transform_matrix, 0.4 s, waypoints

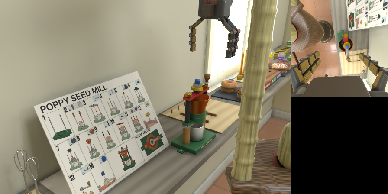R 350 220 356, 0 0 -100, 65 76 0, 132. Base. Camera -594 388 564, 93 5 -36, 5 -100 -1
matrix: -0.763 0.647 0.005 0.350 0.647 0.763 0.001 0.220 -0.003 0.004 -1.000 0.356; gripper: 0.132
base: 0.000 0.000 0.000

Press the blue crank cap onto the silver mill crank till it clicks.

done
